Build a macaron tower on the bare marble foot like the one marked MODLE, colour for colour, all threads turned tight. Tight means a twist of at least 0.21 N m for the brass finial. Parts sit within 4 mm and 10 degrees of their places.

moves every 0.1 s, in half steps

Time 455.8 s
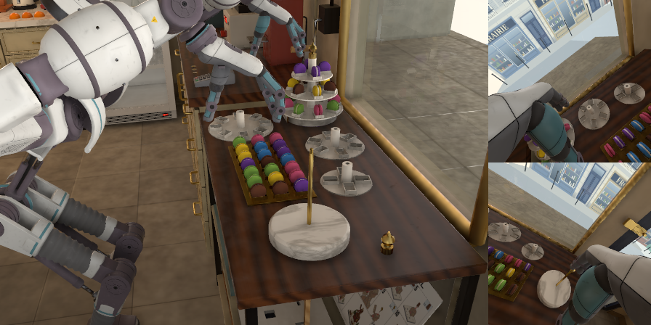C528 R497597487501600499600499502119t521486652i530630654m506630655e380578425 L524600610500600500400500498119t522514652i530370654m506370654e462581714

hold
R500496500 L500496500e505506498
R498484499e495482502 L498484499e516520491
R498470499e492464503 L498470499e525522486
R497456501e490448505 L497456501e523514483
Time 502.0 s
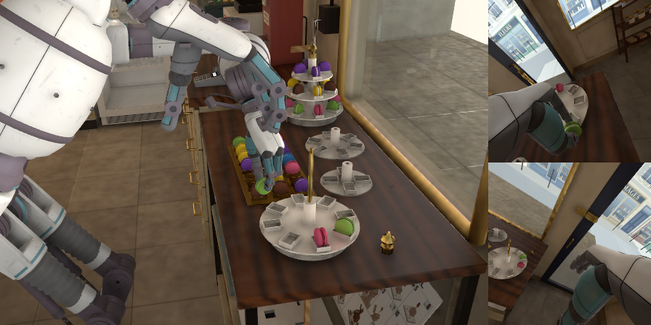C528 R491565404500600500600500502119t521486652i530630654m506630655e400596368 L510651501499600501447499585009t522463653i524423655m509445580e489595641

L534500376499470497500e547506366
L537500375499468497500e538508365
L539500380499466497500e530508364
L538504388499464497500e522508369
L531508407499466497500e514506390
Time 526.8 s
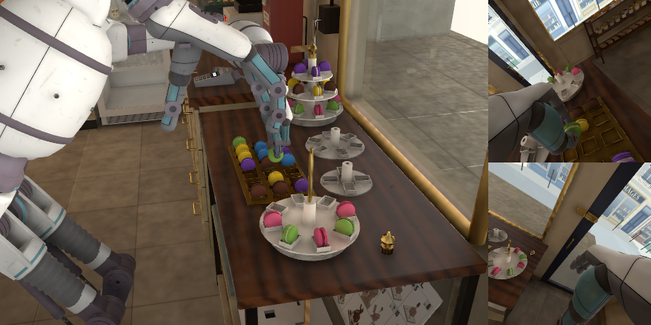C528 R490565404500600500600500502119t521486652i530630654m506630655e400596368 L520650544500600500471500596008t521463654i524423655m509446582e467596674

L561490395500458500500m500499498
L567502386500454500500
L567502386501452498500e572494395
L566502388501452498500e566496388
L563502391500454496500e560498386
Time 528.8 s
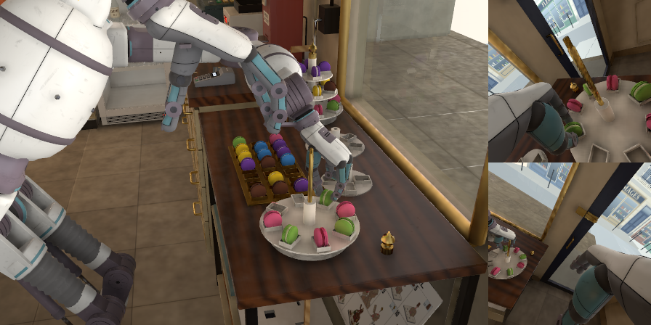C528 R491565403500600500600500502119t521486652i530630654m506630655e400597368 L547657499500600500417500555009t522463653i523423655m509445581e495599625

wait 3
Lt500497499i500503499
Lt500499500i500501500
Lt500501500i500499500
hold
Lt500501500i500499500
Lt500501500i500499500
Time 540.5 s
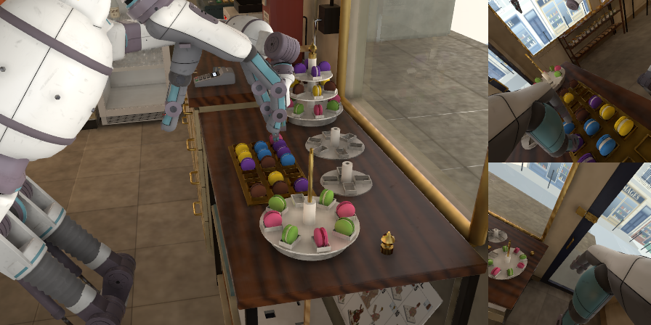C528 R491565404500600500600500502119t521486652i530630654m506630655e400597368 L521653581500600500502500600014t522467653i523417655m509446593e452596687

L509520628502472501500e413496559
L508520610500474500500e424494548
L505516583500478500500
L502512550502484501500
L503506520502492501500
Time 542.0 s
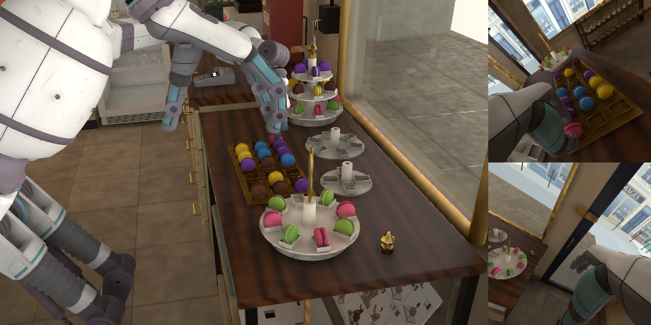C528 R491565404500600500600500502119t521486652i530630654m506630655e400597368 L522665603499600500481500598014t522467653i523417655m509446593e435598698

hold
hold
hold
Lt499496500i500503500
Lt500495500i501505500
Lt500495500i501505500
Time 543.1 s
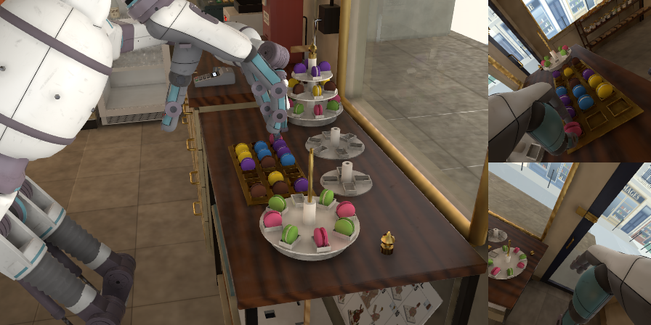C528 R491565404500600500600500502119t521486652i530630654m506630655e400597368 L522665603500600500481500598008t521462653i523422655m509446589e435598698

L500482500t501493499m500500496
L500458500m500500496e502480501
L501436492500496500500m500500496
L502420477500486500500
L503432446500472500500m500500497
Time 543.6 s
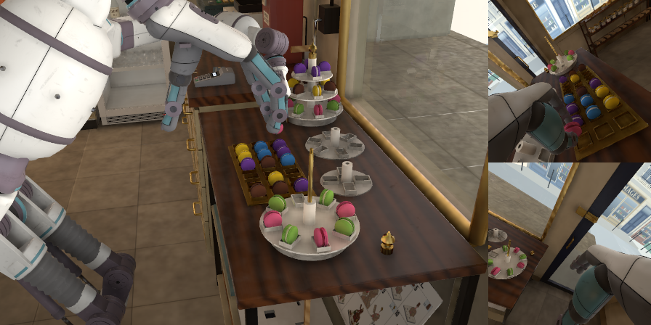C528 R491565404500600500600500502119t521486652i530630654m506630655e400597368 L522652600500600500475500597008t521462653i524422655m509446584e435594699

L506460410500458500500
L508490383500450500500m500499497e554490469
L509504375500446500500e566492461
L510504373501446498500e577518448
L510506371499444497500e588536433
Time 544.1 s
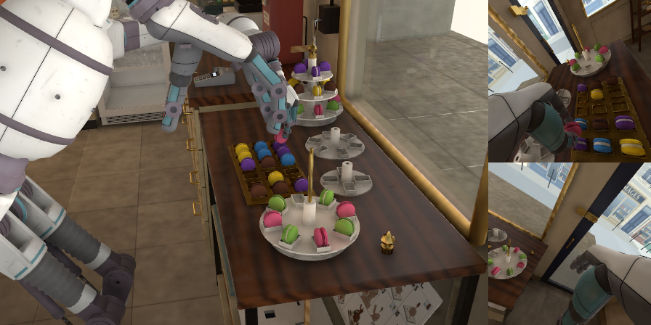C528 R491565403500600500600500502119t521486652i530630654m506630655e400597368 L525649574499600501440499580008t521462653i524422655m509445580e449593690

L511504369499444497500
L512504368499442497500
L510506367501442498500
L510506367501442498500e609522366
L510504367501444498500e605514354
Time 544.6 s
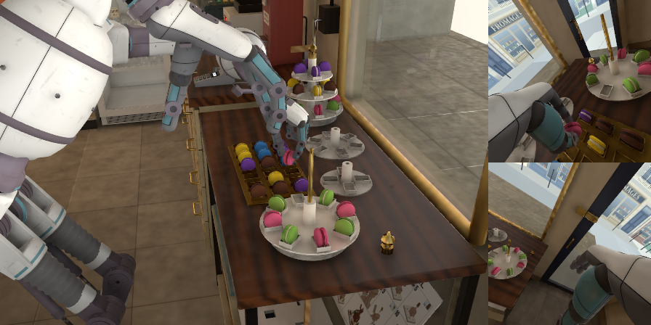C528 R491565404500600500600500502119t521486652i530630654m506630655e400596368 L528650538499600499407499537008t521462653i524422655m509445580e475601665

L510504367501444496500e598514338
L508506371503444499500e588504330
L508504377503446499500e573494331
L506504393503450499500e553496349
L505504419501460496500e533504378
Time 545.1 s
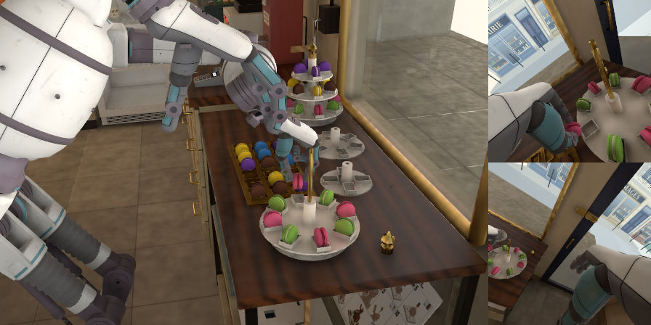C528 R491565403500600500600500502119t521486652i530630654m506630655e400596368 L530651509499600499400499491008t521462653i524422655m509445580e495601625

L503502446501474498500
L501502475501488498500
hold
hold
hold
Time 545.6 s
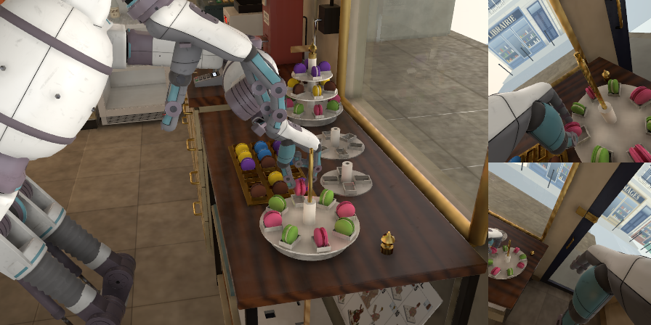C528 R491565404500600500600500502119t521486652i530630654m506630655e400597368 L531651504500600500401500483008t521462653i524422655m509445580e497602614

L501512498500498500500
L500524496500496500500
L500530496500496500500
L501526498
L502516501
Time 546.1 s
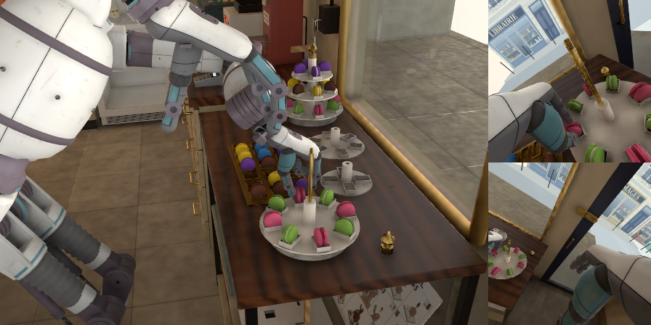C528 R491565403500600500600500502119t521486652i530630654m506630655e400597368 L531656503500600500402500481008t521462653i524422655m509445580e497606613

hold
hold
hold
hold
Lt501497499i500503499
Lt500499500i500500501
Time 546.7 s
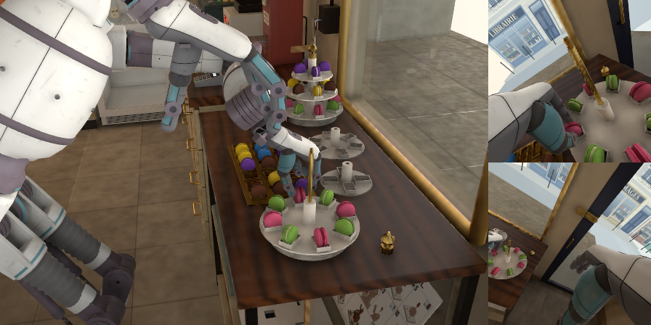C528 R491565403500600500600500502119t521486652i530630654m506630655e400597368 L531657503500600500402500481009t521462653i523422655m509445580e497606613

Lt500501500i500499500
hold
Lt500501500i500499499
Lt500501500i500498500
Lt500505500i499495500m500500501
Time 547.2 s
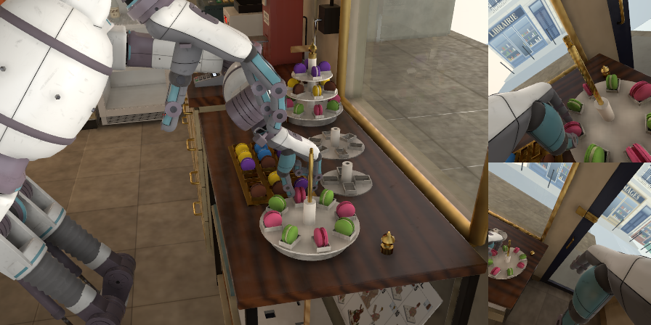C528 R491565404500600500600500502119t521486652i530630654m506630655e400597368 L531657503500600500402500481012t521464653i523419655m509445580e497606613

Lt500508500i499493500m500502504
Lt500510500i498491500m500501509
Li499493500m500501509
Lm500500504
Lm500500503
Lm500499503
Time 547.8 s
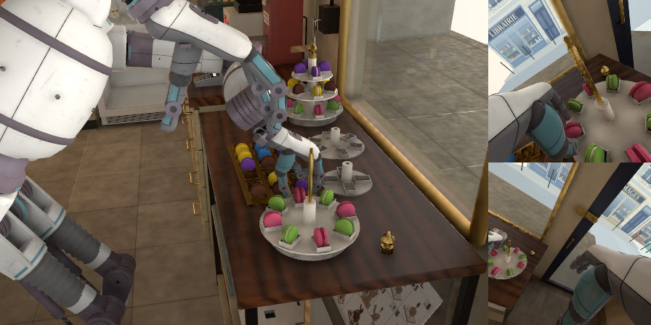C528 R491565403500600500600500502119t521486652i530630654m506630655e400597368 L531657503500600500402500481027t521475653i522409655m509446590e497606613

hold
hold
hold
L500486500
L500458500e505472498
L505436515498498499500e503464516
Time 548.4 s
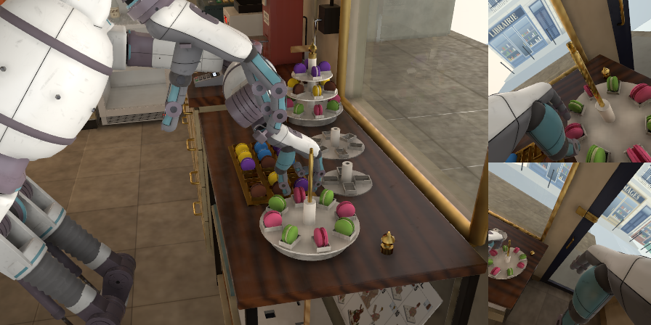C528 R491565404500600500600500502119t521486652i530630654m506630655e400597368 L531654503500600500402500481028t521475653i522409655m509446593e497604613

L515432540492496499500e494470549
L527452575485496499500e481490589
L542480604482496497500e466506624
L550504622480494497500e451520640
L552512627480494497500e441520638
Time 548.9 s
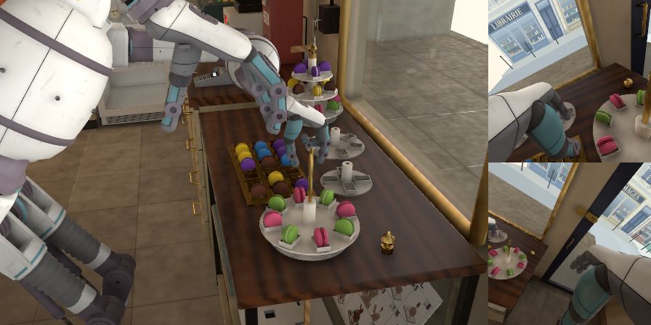C528 R491565404500600500600500502119t521486652i530630654m506630655e400597368 L539644522503599488403500477028t521475653i522409655m509446593e491602636

L549514624481494495500e434522629
L549514624482494495500e429520621
L549514624482494495500e425518613
L551512624481494495500e422514605
L551514624481494495500e421512596
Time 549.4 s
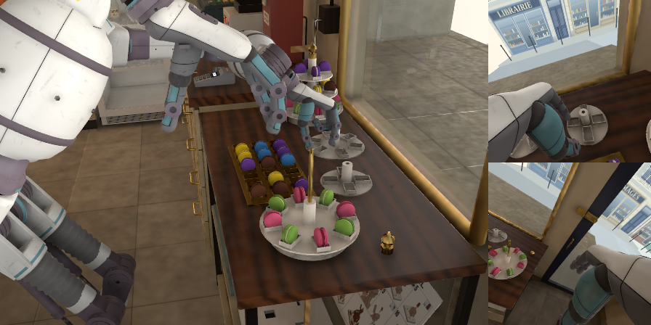C528 R491565403500600500600500502119t521486652i530630654m506630655e400597368 L551648553508596473404500473028t521475653i522409655m509446593e473606665

L551510624481494495500e419510589
L549514625481494495500e418510582
L549512625479494492500e418506574
L548514621478494491500e425504563
L547514614478494491500e431504553
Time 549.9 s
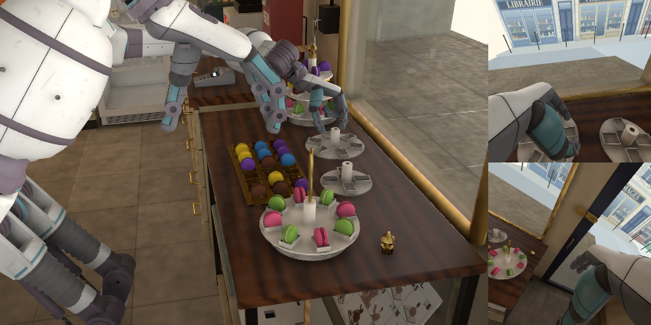C528 R491565404500600500600500502119t521486652i530630654m506630655e400597368 L564650584514589457405500468028t521475653i522409655m509446593e453608685

L538512596479492492500e441506542
L528510573481494493500e457506529
L517508545487496495500
L509502521
hold
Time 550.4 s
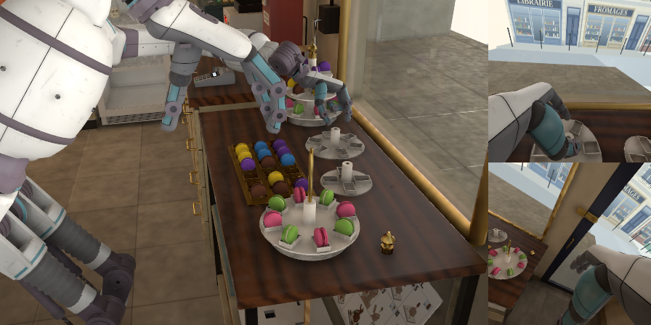C528 R491565404500600500600500502119t521486652i530630654m506630655e400597368 L570652600520582446406500465028t521475653i522409655m509446593e444609691

hold
hold
hold
L497518501
L495536502
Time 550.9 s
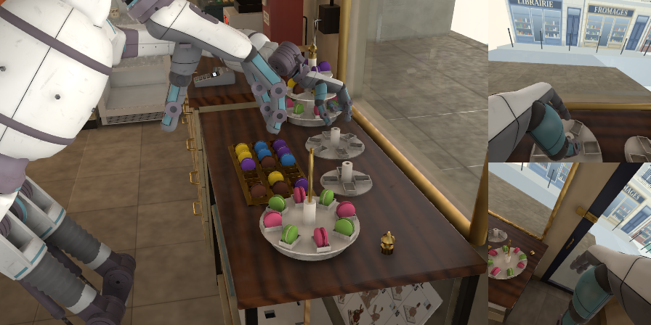C528 R491565404500600500600500502119t521486652i530630654m506630655e400597368 L570652600520582446407500464028t521475653i522409655m509446593e443609691

L494548504
L497544503
L497540501
L498534499
L500522500e501504498
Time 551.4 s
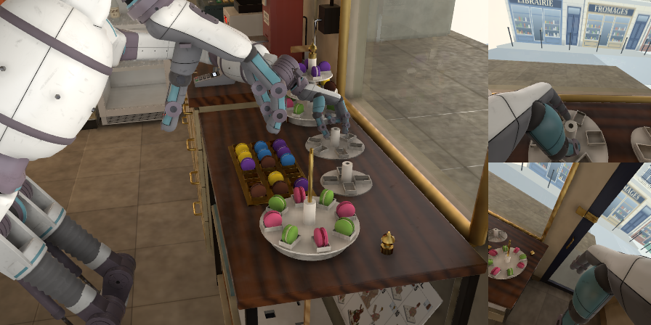C528 R491565404500600500600500502119t521486652i530630654m506630655e400597368 L569664600520582446407500464028t521475653i522409655m509446593e442614691

Le500496500
hold
hold
hold
Lt500495500i500505500
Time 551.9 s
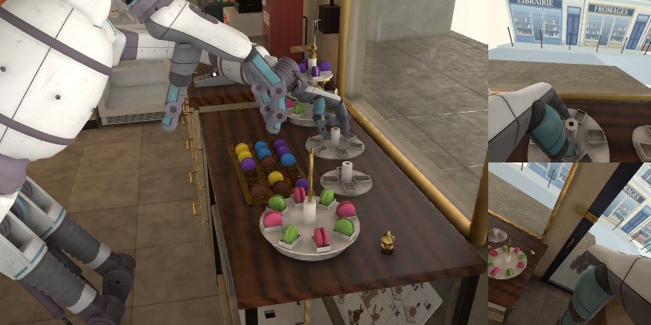C528 R491565404500600500600500502119t521486652i530630654m506630655e400597368 L569665600520582447407500464027t521475653i522409655m509446593e442613691

Lt500494500i501507500
Lt500494500i501507500
Lt500495500i501507500
Lt500495500i501507500
Lt500495500i501507500
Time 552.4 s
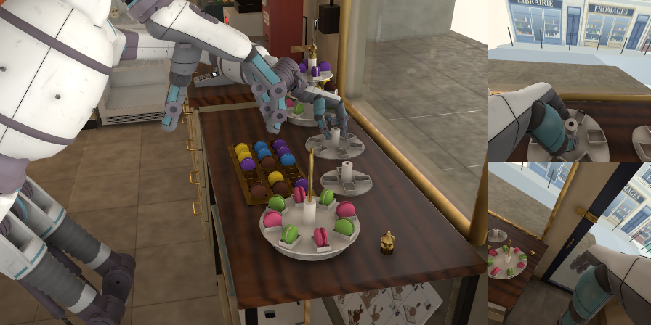C528 R491565403500600500600500502119t521486652i530630654m506630655e400597368 L569665600520582447407500464014t521467654i523419655m509446593e442613691

Lt500495500i501506500
Lt500496499i500505499
Lt501488497i502512496m500500497
Lt502481494i503519493m500501496
L499488497t502478493i504521492m500500496
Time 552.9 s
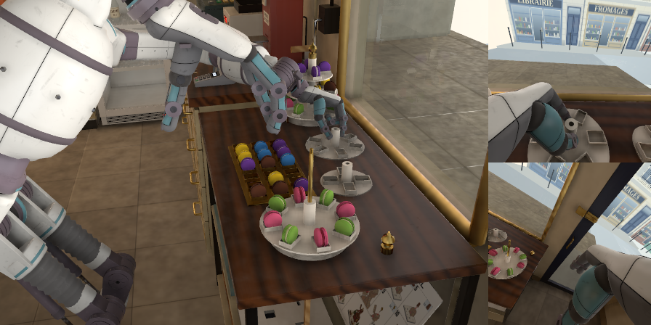C528 R491565404500600500600500502119t521486652i530630654m506630655e400597368 L569665600520582447407500464009t521464653i524423655m509446589e442613691

L498464495i504522493m500500496
L495440485t503479494i503521493m500500496
L490428470500498500500m500500496
L482424446m500500496e523480491
L477422425e534480483
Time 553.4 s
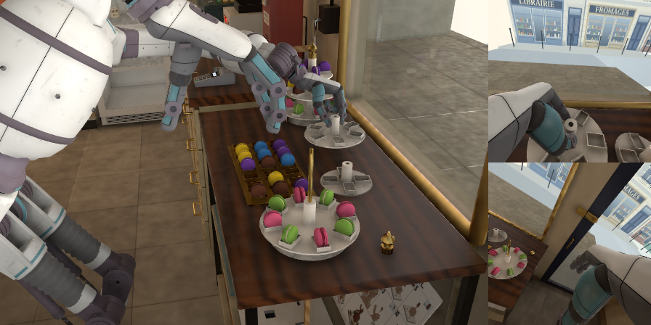C528 R491565404500600500600500502119t521486652i530630654m506630655e400597368 L567649593521582447407500463009t519463653i524423655m509446583e444610690

L473420408t506479494m500500496e542486475
L469424396e552488464
L466426391e559486458
L465430388m500499498e563486451
L465432388500500500500e566486444
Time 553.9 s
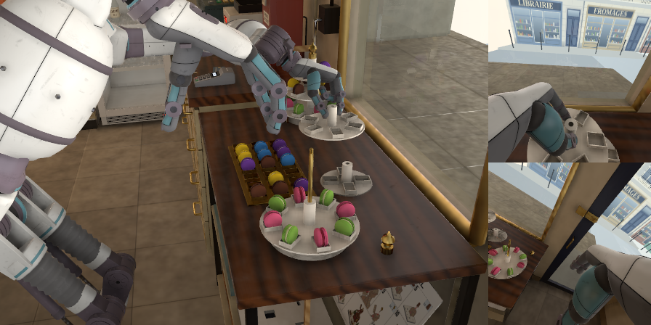C528 R491565404500600500600500502119t521486652i530630654m506630655e400597368 L559631566521582447407500463009t520464653i523423655m509445579e457607681

L466432387e569482436
L464436386e572480429
L464436386500498500500e573478421
Re496498499 L462440385e573474414
L464438381e572470407
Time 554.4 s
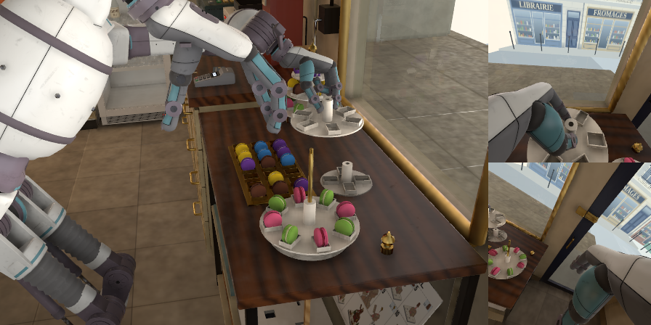C528 R491565404500600500600500502119t521486652i530630654m506630655e400596368 L552616540522582447408500462009t520464653i523423655m509444578e475601663

L464444381e568468404
L464444381e565466392
L462452381502500501500e560468388
L463456379e554468386
L463468383e545472387
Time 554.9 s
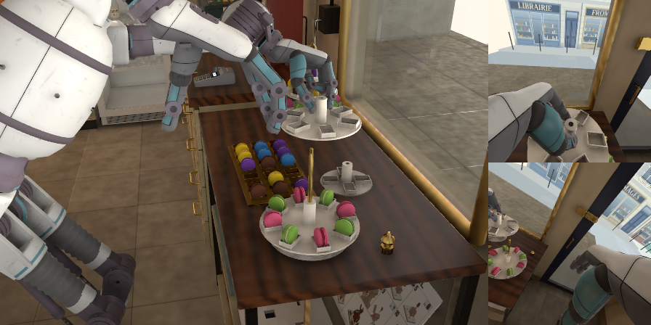C528 R491565404500600500600500502119t521486652i530630654m506630655e400596368 L542603507522582447408500462009t520464653i523423655m509444578e492593637

L466478393t506479494e535478396
L470490405e527484407
L475504420498498499500e520494420
L481512437e513500438
L485516454
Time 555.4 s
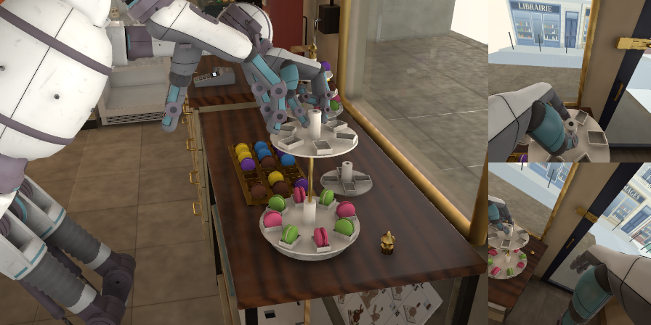C528 R491565403500600500600500502119t521486652i530630654m506630655e400596368 L536602485522582447408500461010t521464653i523423655m509444578e498590614

L489512472
L494506487
L499500497
hold
hold
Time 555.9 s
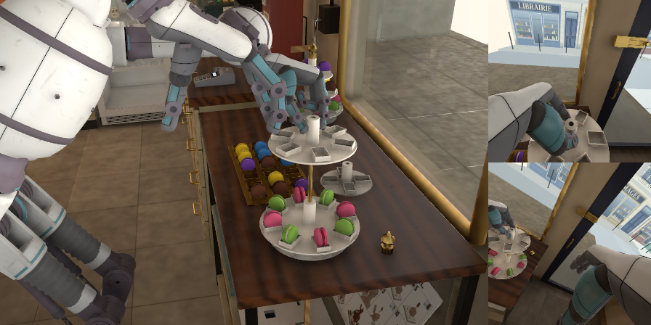C528 R491565404500600500600500502119t521486652i530630654m506630655e400597368 L535604483522582447408500461010t521464653i523423655m509444578e499591611

L499502502500498500500
L500506500500492500500
L498510499500488500500
L498510499500488500500
L498512499
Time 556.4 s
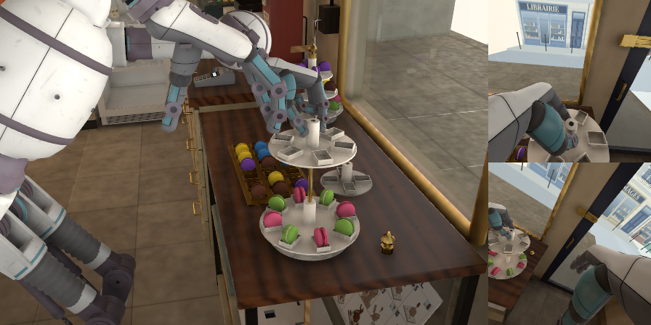C528 R491565403500600500600500502119t521486652i530630654m506630655e400597368 L534606483526582449411500455010t521464653i523423655m509444578e499592608

L500510500
L500510500
L500510500
L500512500
L500512500
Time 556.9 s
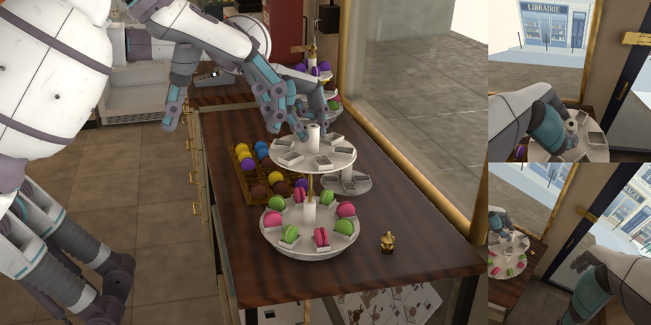C528 R491565403500600500600500502119t521486652i530630654m506630655e400597368 L535609483526582449411500454010t521464653i523423655m509444578e499594608

L500512500e500500500
L497512501
L499512502
L500510500
L500508500
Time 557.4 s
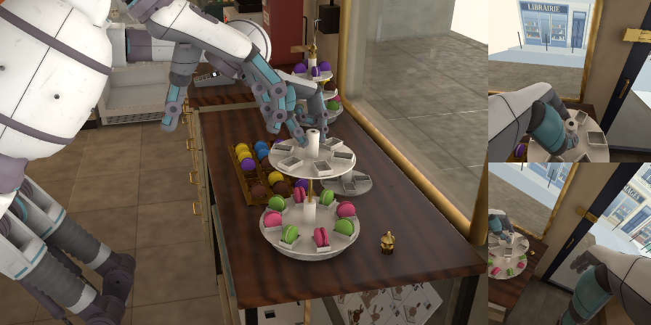C528 R491565404500600500600500502119t521486652i530630654m506630655e400596368 L535612483526582449411500454010t522464653i523423655m509444578e499595609

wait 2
L500498500
hold
L500504500
L500520500
L499542502
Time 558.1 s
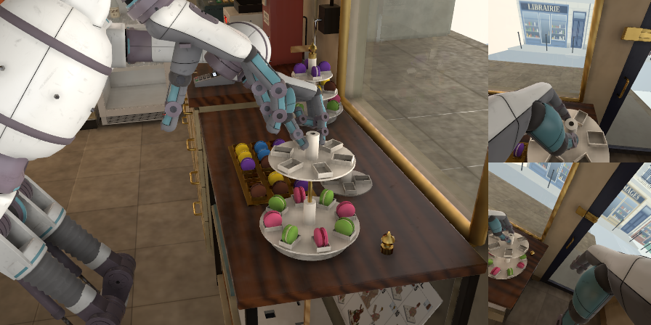C528 R491565403500600500600500502119t521486652i530630654m506630655e400596368 L534614483526582449411500454010t522464653i523423655m509444578e499597609

L499558502e495528507
L500568500e495530509
L500570500e493536506
L500570500e493538508
L500566500e493534508
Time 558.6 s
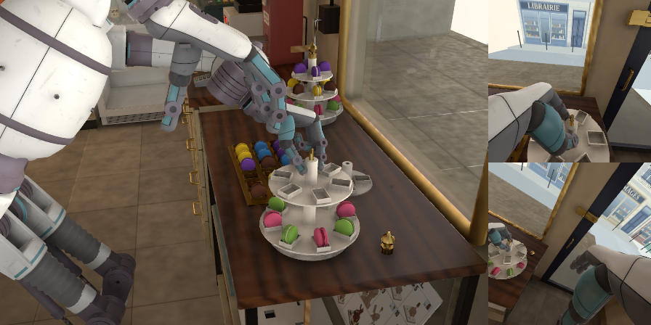C528 R491565404500600500600500502119t521486652i530630654m506630655e400597368 L534630483526582449411500454010t522464653i523423655m509444578e497605611

L501556503
L500544500
L500530500
L500514500
hold
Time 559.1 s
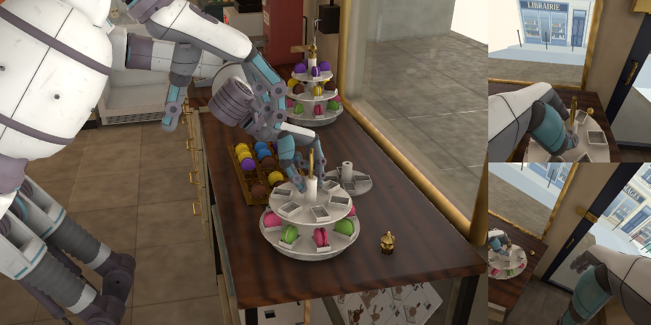C528 R491565403500600500600500502119t521486652i530630654m506630655e400597368 L534640483526582449411500454010t522464653i524423655m509444578e496611611

L500500500
hold
Lt503480494i503520493
Lt501490498i501510497
Lt500501500i500500501
Li500499500
hold
Lt501500500i500500499
Lt501501500i500499500
Lt500505500i499494500m500500502
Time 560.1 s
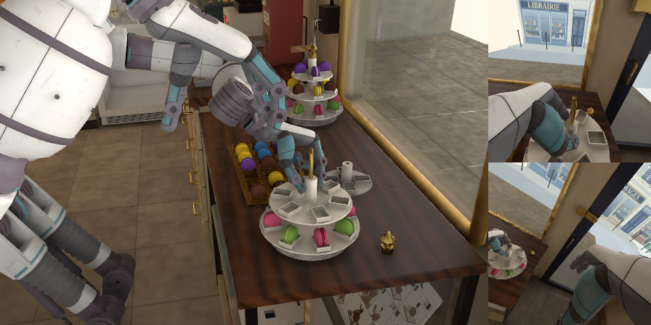C528 R491565403500600500600500502119t521486652i530630654m506630655e400597368 L534640483526582449411500454014t522467653i523421655m509444578e496611611

Lt500509499i499489499m500501507
Lt499506500i499492500m500500507
Lt499502500m500500507
Lt500499500m499500507
Lm499501506
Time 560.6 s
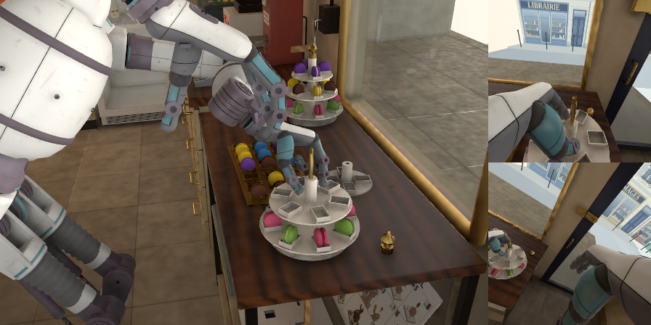C528 R491565403500600500600500502119t521486652i530630654m506630655e400597368 L534640483526582449411500454025t521473653i522411655m509445588e496611611

L496486509t500499500m500500503
L488462525502502501500m500500502e502476522
L485450535506514502500e500462545
L488458536511534504500e495456564
L491476540515550506500e486462582
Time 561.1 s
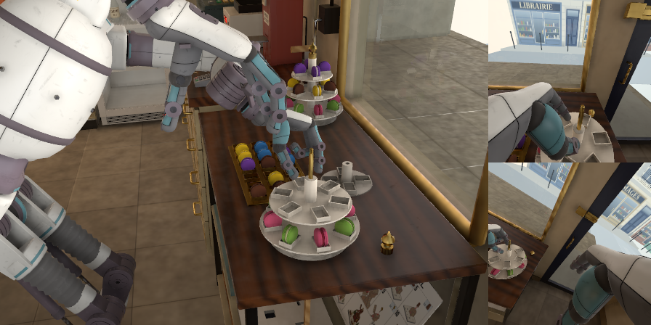C528 R491565403500600500600500502119t521486652i530630654m506630655e400597368 L531633488520584450407501464023t522472653i522411655m508446592e496605619

L495496547519560505500e479466595
L493512557520566503500e471474600
L489526569521568501500e464474606
L485532578522568500500
L484534582520568497500
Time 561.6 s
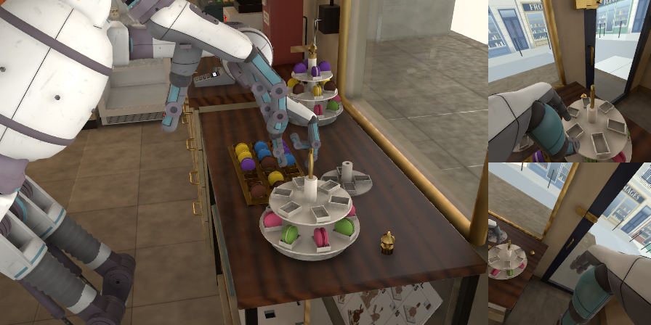C528 R491565404500600500600500502119t521486652i530630654m506630655e400597368 L528636504494593463402501518023t521472653i522411655m508446592e488598643

L484536582519568494500
L485538580518568492500
L483538579519568490500e463482565
L482540576517568489500e463486557
L483540573514566486500e464498549
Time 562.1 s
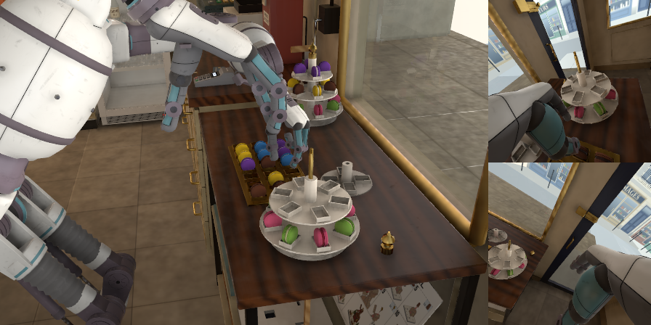C528 R491565404500600500600500502119t521486652i530630654m506630655e400597368 L522646524487598486428500570023t522472653i522411655m508446592e478594661

L484542565513566483500e471504538
L486542554511564483500
L489536541508560484500
L491530529507550488500
L493522519505536491500
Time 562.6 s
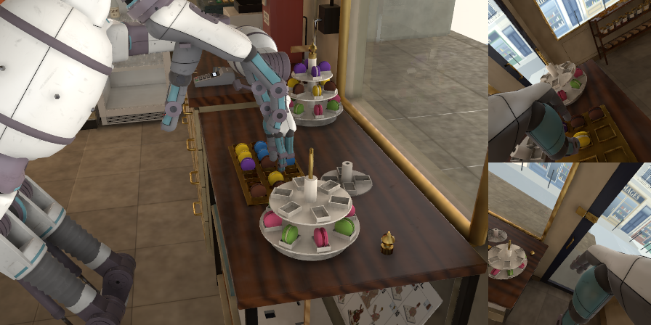C528 R491565404500600500600500502119t521486652i530630654m506630655e400597368 L519655537498600499473500596023t521472653i522411655m508446592e473597668

L496514509502520494500
L499506504501508498500
hold
hold
hold
L499504497t500499500i500504499
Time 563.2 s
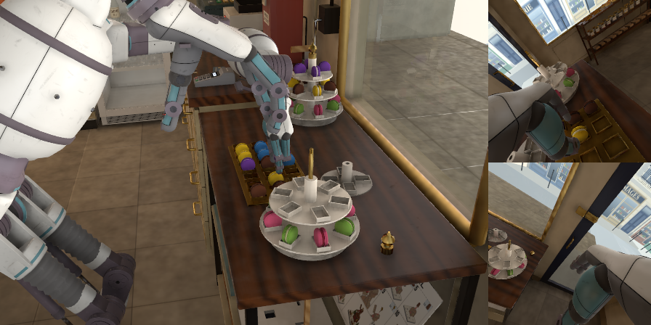C528 R491565404500600500600500502119t521486652i530630654m506630655e400597368 L519657539500600500482500598023t521472653i522411655m508446592e472598668

L499508497t500496500i501506499
L498510499t500496500
L500510500t500496500i500503500
L500510500i500502500e499500502
L500512500t500489498i501511498m500500497e500502500
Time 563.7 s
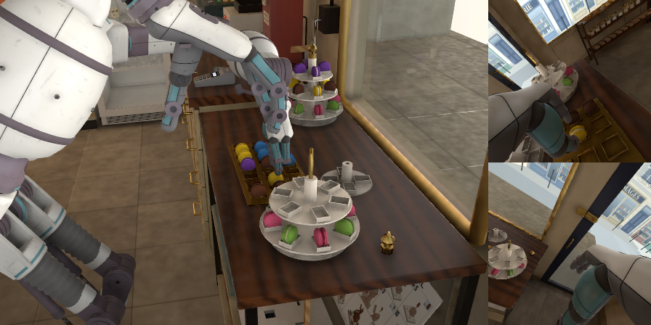C528 R491565404500600500600500502119t521486652i530630654m506630655e400597368 L519659538500600500482500598016t522468653i523417654m508446592e472599668

L500518500t500499500i500501500m500500501e500504500
L500524500t500494499i500505499m500500499e501506498
L500526500t499504501i499495501m500500502e498514499
L500524500t500504501e498514499
L500518500e497510501
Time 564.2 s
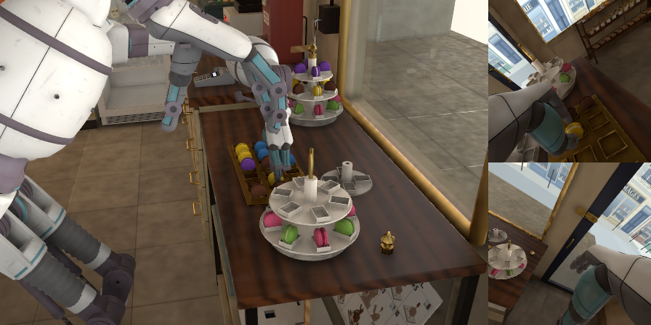C528 R491565403500600500600500502119t521486652i530630654m506630655e400596368 L519664538500600500482500598010t521463653i523420654m508446592e472601668

L500508500t500502500e500502500
hold
hold
hold
Lt500499500
Lt500495500i500503500
